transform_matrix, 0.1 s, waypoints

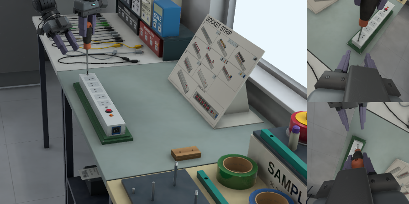R 297 121 224, -1 7 -100, 97 23 1, 32. L 280 214 132, 12 -70 -71, -99 -17 0, 46. Base. Camera -618 -1310 786, 59 67 -44, 77 -64 5
right matrix: -0.235 0.972 -0.007 0.297 0.970 0.235 0.066 0.121 0.066 0.009 -0.998 0.224; gripper: 0.032
left matrix: 0.115 -0.986 0.120 0.280 -0.698 -0.166 -0.697 0.214 0.707 -0.003 -0.707 0.132; gripper: 0.046
base: 0.000 0.000 0.000

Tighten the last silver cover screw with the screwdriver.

right matrix: -0.232 0.973 -0.009 0.297 0.970 0.232 0.065 0.120 0.066 0.007 -0.998 0.243; gripper: 0.000
left matrix: 0.104 -0.987 0.123 0.280 -0.696 -0.161 -0.700 0.213 0.710 -0.013 -0.704 0.132
